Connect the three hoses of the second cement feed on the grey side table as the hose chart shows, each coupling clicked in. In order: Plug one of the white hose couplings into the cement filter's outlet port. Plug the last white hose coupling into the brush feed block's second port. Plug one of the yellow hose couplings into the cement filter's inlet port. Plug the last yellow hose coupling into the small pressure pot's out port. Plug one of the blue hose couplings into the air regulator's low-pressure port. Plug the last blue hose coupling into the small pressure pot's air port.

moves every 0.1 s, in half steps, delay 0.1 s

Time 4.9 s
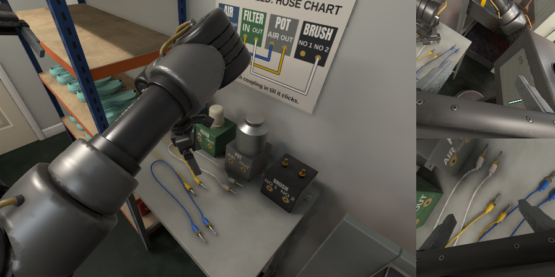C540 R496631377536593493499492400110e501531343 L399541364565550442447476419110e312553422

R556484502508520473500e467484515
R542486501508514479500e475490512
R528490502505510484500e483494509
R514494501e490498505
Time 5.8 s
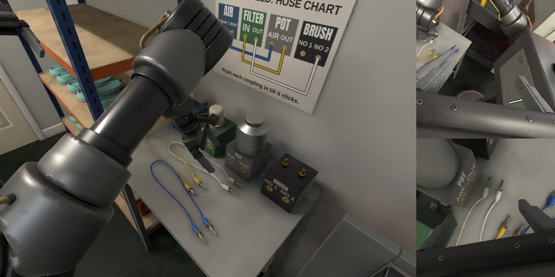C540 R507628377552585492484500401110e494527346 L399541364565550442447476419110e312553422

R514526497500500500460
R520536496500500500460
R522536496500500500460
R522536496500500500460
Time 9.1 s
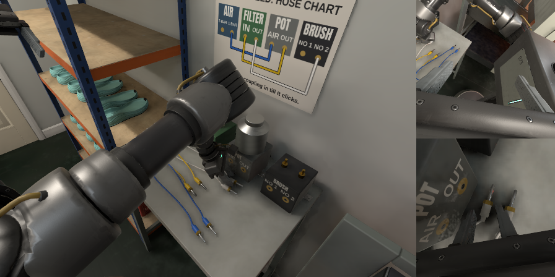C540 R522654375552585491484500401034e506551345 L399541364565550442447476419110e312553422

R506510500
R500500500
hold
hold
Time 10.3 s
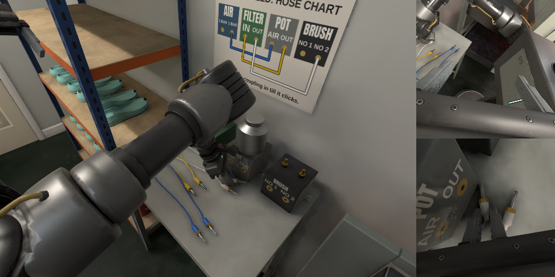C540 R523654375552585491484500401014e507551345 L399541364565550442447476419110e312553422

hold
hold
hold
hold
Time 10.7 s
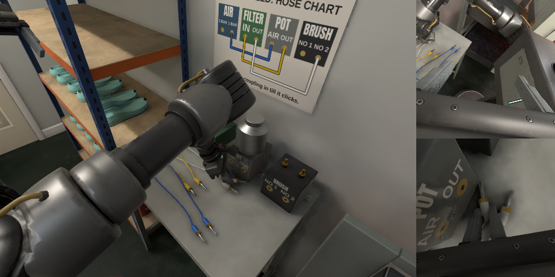C540 R523654375552585491484500401014e507551345 L399541364565550442447476419110e312553422

R500500500502500500515
R500500500502500500508
hold
R500500500
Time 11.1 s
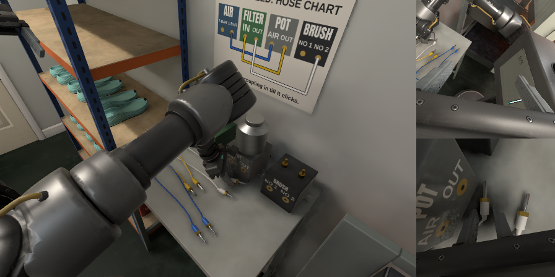C540 R523654375552585492484501401029e507551345 L399541364565550442447476419110e312553422

hold
hold
hold
R504500498
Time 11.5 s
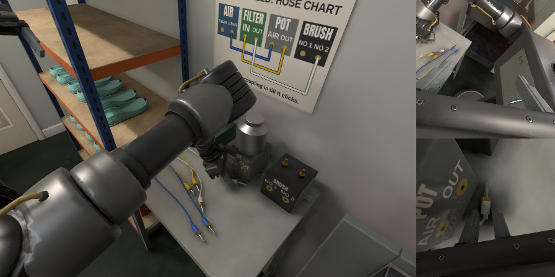C540 R523654375552585492484501401022e507551345 L399541364565550442447476419110e312553422

R510500499
R514500497
R514500497
R510500497
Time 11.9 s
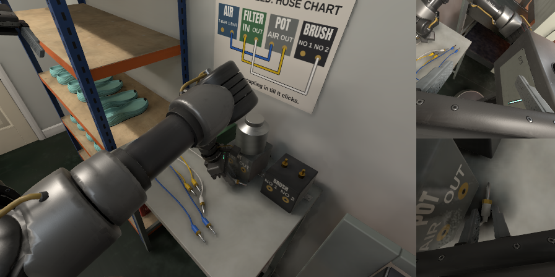C540 R524654375552585492484501401022e508551344 L399541364565550442447476419110e312553422

R506500498500500500478
hold
hold
hold
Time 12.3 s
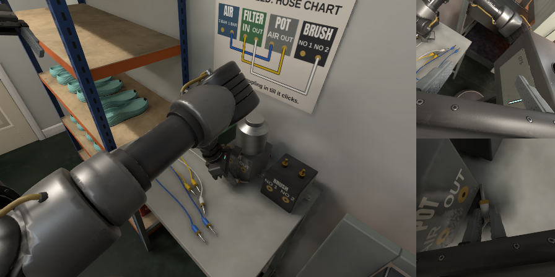C540 R525654374552585492484501401014e508551344 L399541364565550442447476419110e312553422

hold
hold
hold
hold
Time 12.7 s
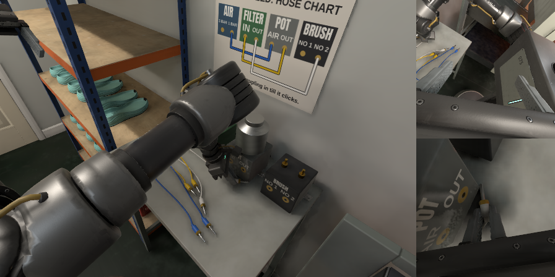C540 R525654374552585492484501401014e508551344 L399541364565550442447476419110e312553422

hold
hold
hold
hold
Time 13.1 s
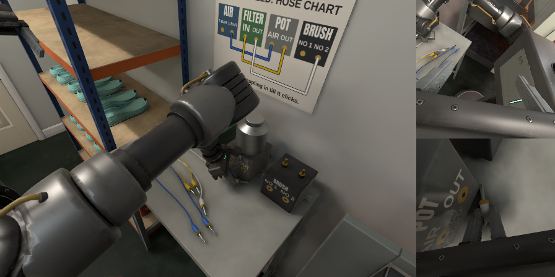C540 R525654374552585492484501401014e508551344 L399541364565550442447476419110e312553422

hold
hold
hold
hold
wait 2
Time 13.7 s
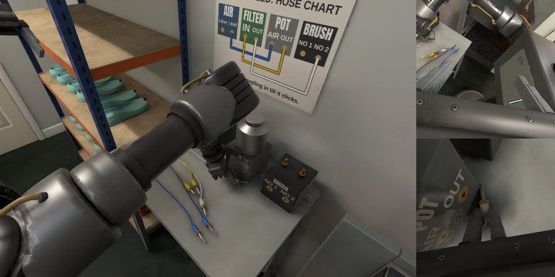C540 R525654374552585492484501401014e508551344 L399541364565550442447476419110e312553422

hold
hold
hold
hold
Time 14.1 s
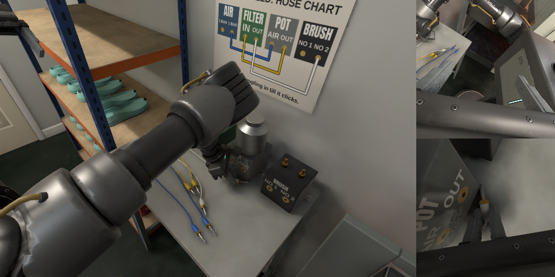C540 R525654374552585492484501401014e508551344 L399541364565550442447476419110e312553422

hold
hold
hold
hold
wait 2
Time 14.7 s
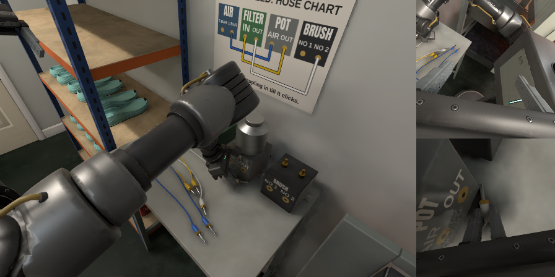C540 R525654374552585492484501401014e508551344 L399541364565550442447476419110e312553422

hold
hold
hold
hold
hold
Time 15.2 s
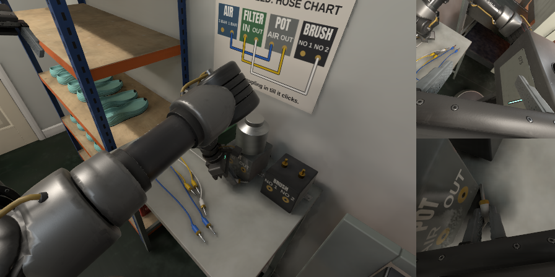C540 R525654374552585492484501401014e508551344 L399541364565550442447476419110e312553422

hold
hold
hold
hold
hold
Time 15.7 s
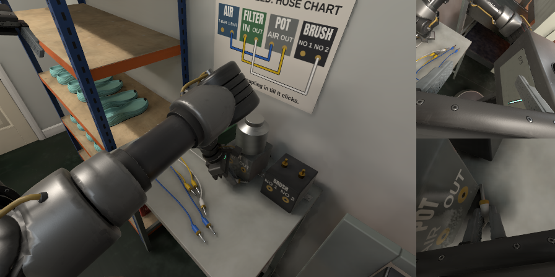C540 R525654374552585492484501401014e508551344 L399541364565550442447476419110e312553422

hold
R500498500
R488488499
R474474500500498500500
R458454501500488500500
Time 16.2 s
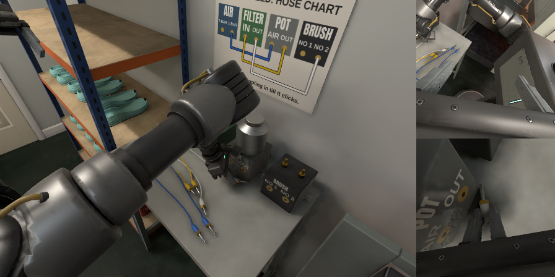C540 R524653374552585492484501401014e508551344 L399541364565550442447476419110e312553422

R446438502498474500500
R435432507498456500500
R426436516500446500500
R426448526500442500500e478446498
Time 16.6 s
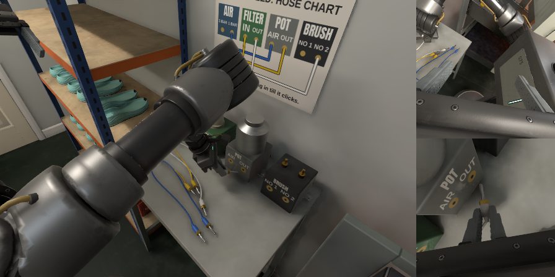C540 R513641375553585503505500400014e506542343 L399541364565550442447476419110e312553422

R429462537500444502500e478460502
R441480541498450502500e479476506
R448496546500456502500
R443510556500450502500
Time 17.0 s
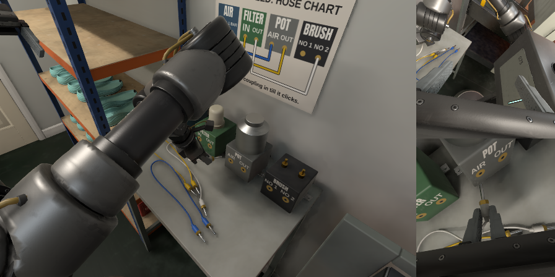C540 R500635382548585520539500408014e502534343 L399541364565550442447476419110e312553422

R439518561500446502500e497524512
R455528557500454500500e513544507
R478534548502468500500e522552502
R503536536502484502500e526554496
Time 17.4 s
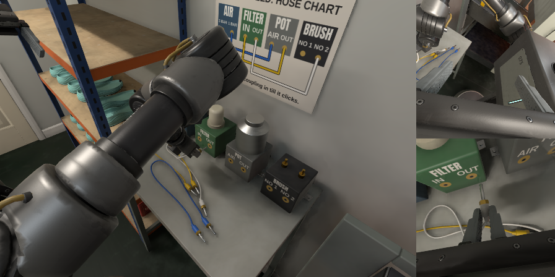C540 R490639393539586534566500425014e501537346 L399541364565550442447476419110e312553422

R516530527e527548492
R515518513e519532493
Re508514497
hold
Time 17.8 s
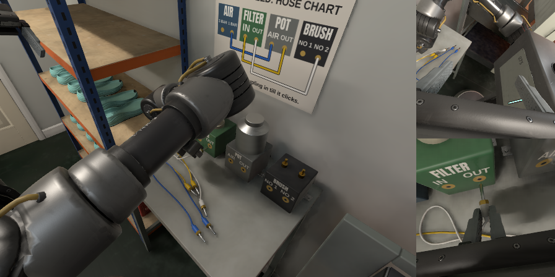C540 R493644398537586536569501428014e506546345 L399541364565550442447476419110e312553422

hold
hold
hold
hold
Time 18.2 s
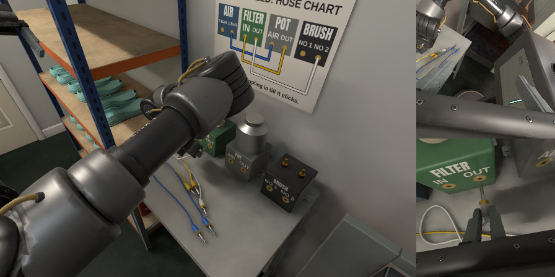C540 R492644398537586536569501428014e506547345 L399541364565550442447476419110e312553422

R502500500
R504498502500500498500
R508498505498500496500
R509500507
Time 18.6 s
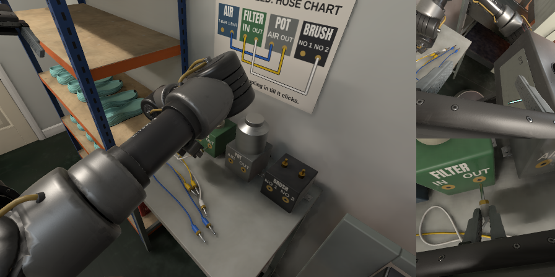C540 R493644398537585536569500428014e506547345 L399541364565550442447476419110e312553422

R509500509
R509500509
R509498509
R509500507
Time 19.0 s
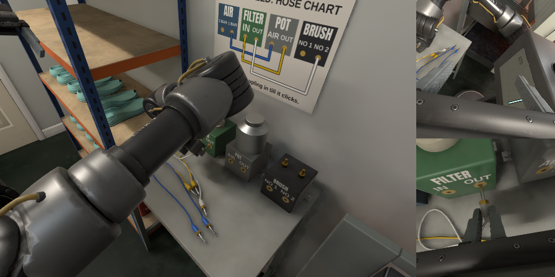C540 R495644400538585536570499428014e506547345 L399541364565550442447476419110e312553422

R509500509
R509500509
R509500509
R509500509502500500500
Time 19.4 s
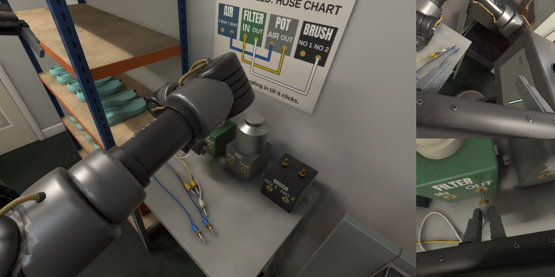C540 R496644401538585536570499428014e506547345 L399541364565550442447476419110e312553422

R511500509
R513500511
R513500511
R513500511502500498500
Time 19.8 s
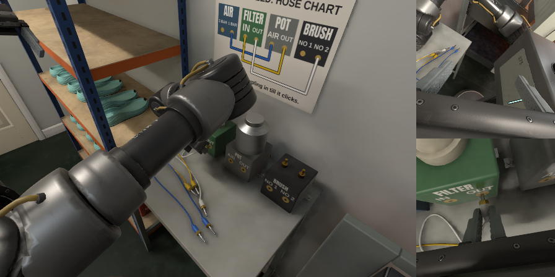C540 R498644402538585536570500428014e507548344 L399541364565550442447476419110e312553422

R515500513
R517500515
R519500518504500496500
R517500515
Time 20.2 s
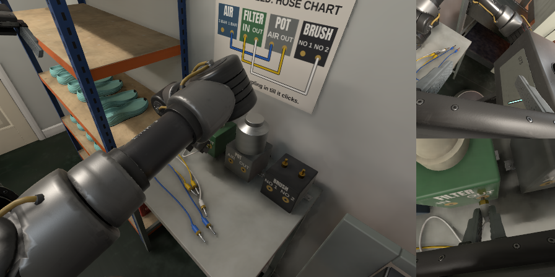C540 R499644404537585536570500428014e507548344 L398541364565550442447476419110e312553422

R517500515
hold
R511500511
R509500509502502498500
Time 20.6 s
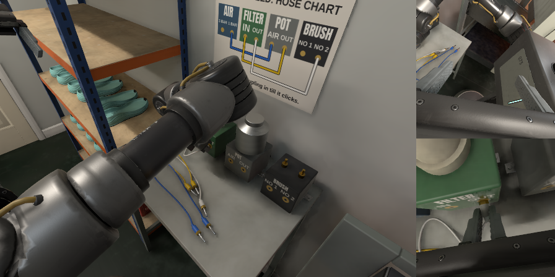C540 R500644404538585536570499429014e507548344 L398541364565550442447476419110e312553422

R506500506
R504500502
R500500500500500500500
hold
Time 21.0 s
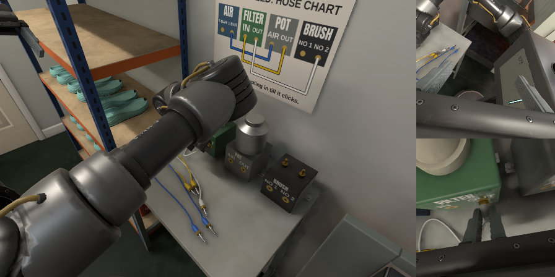C540 R500644404538585536570499428014e507548344 L399541364565550442447476419110e312553422

R498500498
hold
hold
hold
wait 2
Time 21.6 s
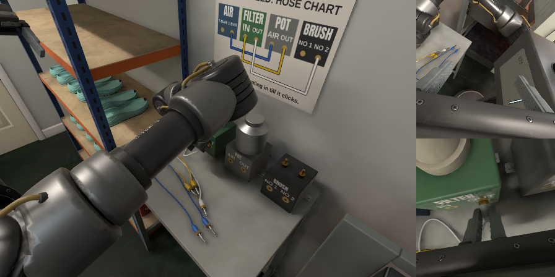C540 R500644404538585536570499428014e507548344 L399541364565550442447476419110e312553422

hold
hold
hold
hold
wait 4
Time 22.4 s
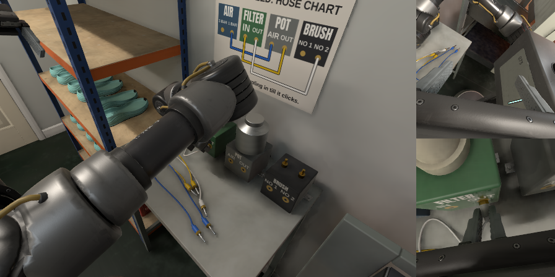C540 R500644404538585536570499428014e507548344 L399541364565550442447476419110e312553422

hold
hold
hold
hold
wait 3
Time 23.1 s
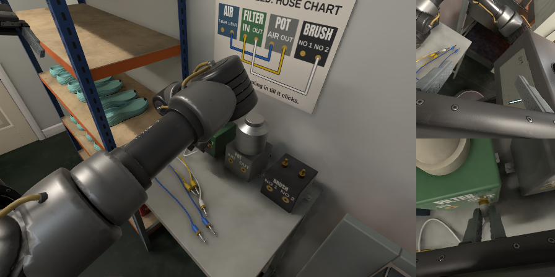C540 R500644404538585536570499428014e507548344 L399541364565550442447476419110e312553422

hold
hold
hold
hold
hold
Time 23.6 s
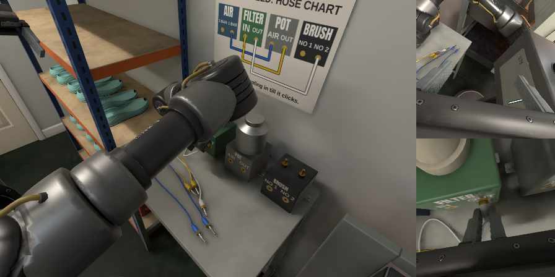C540 R500644404538585536570499428014e507548344 L399541364565550442447476419110e312553422

hold
hold
hold
hold
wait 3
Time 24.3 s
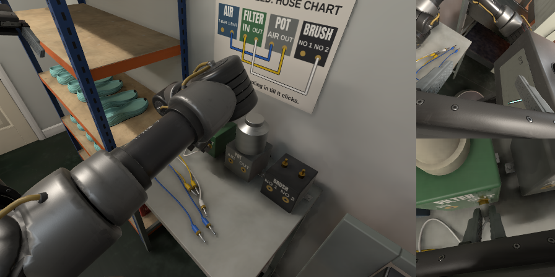C540 R500644404538585536570499428014e507548344 L399541364565550442447476419110e312553422

hold
hold
hold
hold
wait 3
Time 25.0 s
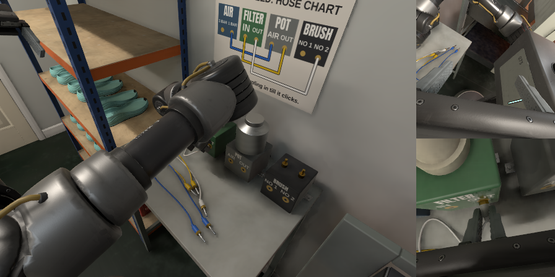C540 R500644404538585536570499428014e507548344 L399541364565550442447476419110e312553422

hold
hold
hold
hold
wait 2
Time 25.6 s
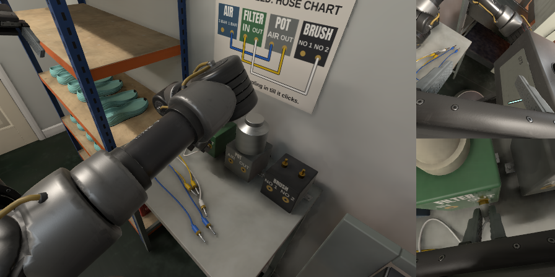C540 R500644404538585536570499428014e507548344 L399541364565550442447476419110e312553422

hold
hold
hold
hold
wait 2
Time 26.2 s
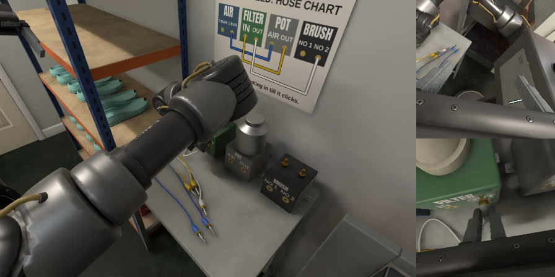C540 R500644404538585536570499428014e507548344 L399541364565550442447476419110e312553422

hold
hold
hold
hold
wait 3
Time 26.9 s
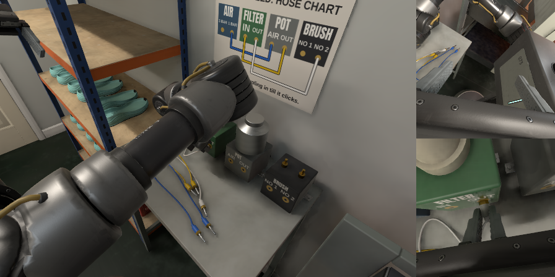C540 R500644404538585536570499428014e507548344 L399541364565550442447476419110e312553422

hold
hold
hold
hold
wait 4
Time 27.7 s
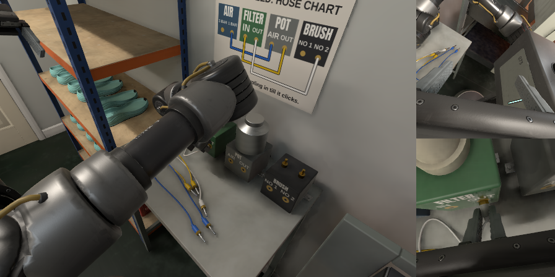C540 R500644404538585536570499428014e507548344 L399541364565550442447476419110e312553422

hold
hold
hold
hold
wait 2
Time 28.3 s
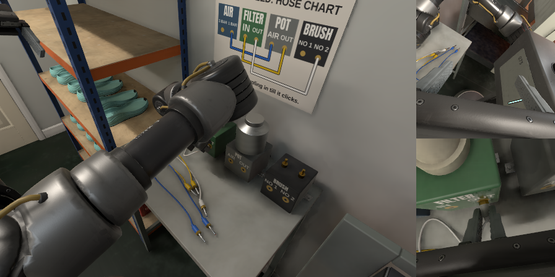C540 R500644404538585536570499428014e507548344 L399541364565550442447476419110e312553422

hold
hold
hold
hold
hold
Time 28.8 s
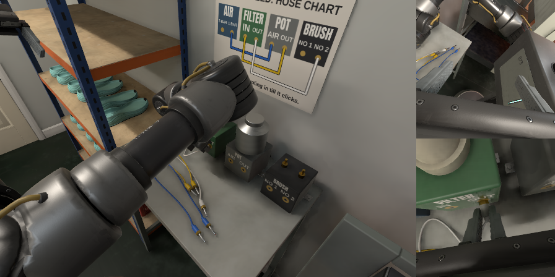C540 R500644404538585536570499428014e507548344 L399541364565550442447476419110e312553422

hold
hold
hold
hold
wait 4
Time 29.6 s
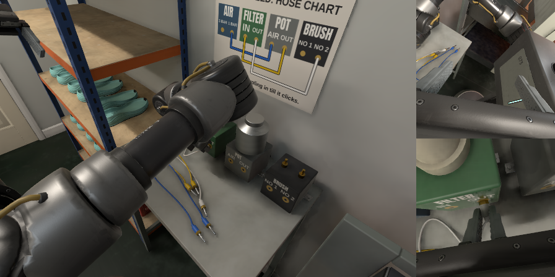C540 R500644404538585536570499428014e507548344 L399541364565550442447476419110e312553422

hold
hold
hold
hold
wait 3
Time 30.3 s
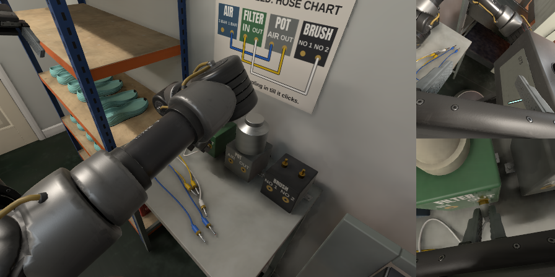C540 R500644404538585536570499428014e507548344 L399541364565550442447476419110e312553422

hold
hold
hold
hold
hold
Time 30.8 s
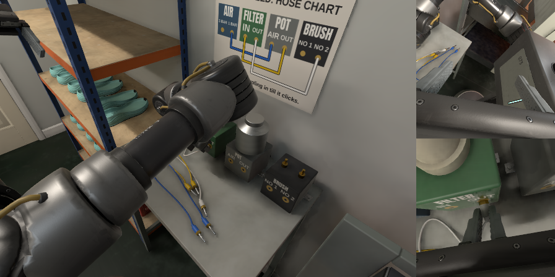C540 R500644404538585536570499428014e507548344 L399541364565550442447476419110e312553422

hold
hold
hold
hold
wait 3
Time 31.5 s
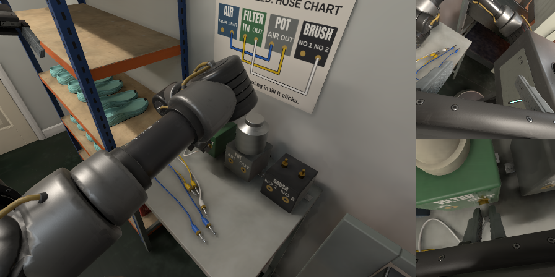C540 R500644404538585536570499428014e507548344 L399541364565550442447476419110e312553422

R498500498500500500518
hold
hold
hold
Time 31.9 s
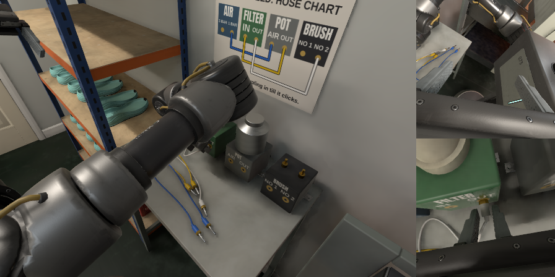C540 R499644404538585536570499428030e507548344 L399541364565550442447476419110e312553422

R498498500500500500496
R492484493
R485466483500504500495
R485460467500520502505
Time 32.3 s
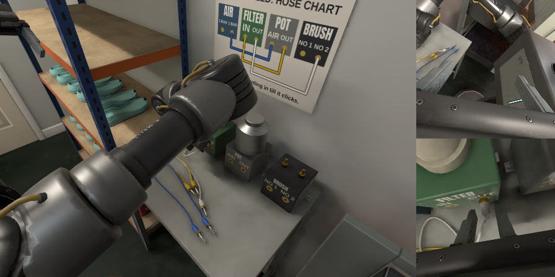C540 R498642403538585536570500428027e507548344 L399542364565550442447476419110e312553422

R490470453498544504500
R494486447498562504500e451472530
R498494446498572504500e441466535
R498498444498574502500e441466532
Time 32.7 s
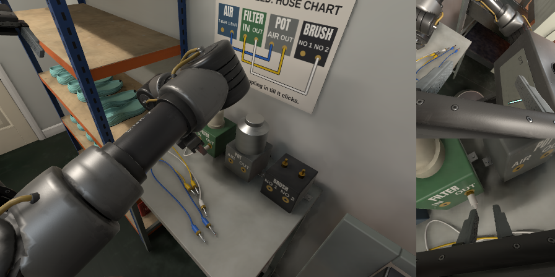C540 R497637395545586524546501411027e503542346 L399541364565550442447476419110e312553422

R499498442498574504500e450470524
R499500438498574504500e463480517
R501502438500574504500e473482510
R501508438500574504500e488494505
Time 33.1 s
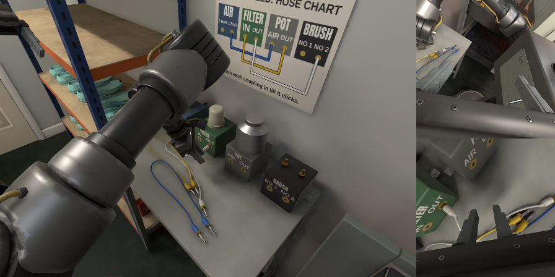C540 R496637383548588500499500400027e494536351 L399541364565550442447476419110e312553422

R501508440500574504500e504502498
R499506440502574504500
R497508438502574504500e525504486
R497510438502572504500e527500482
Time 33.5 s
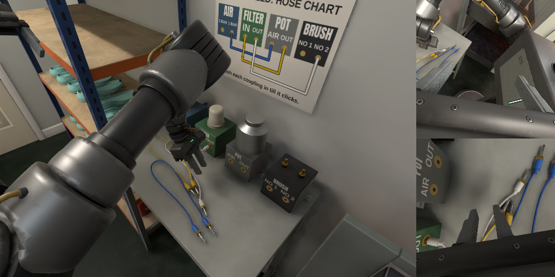C540 R496638372540589479451501413027e494536350 L399541364565550442447476419110e312553422

R497508440502572504500e536504477
R497516440502570504500e551518470
R499526442502564504500
R504540450500544504500
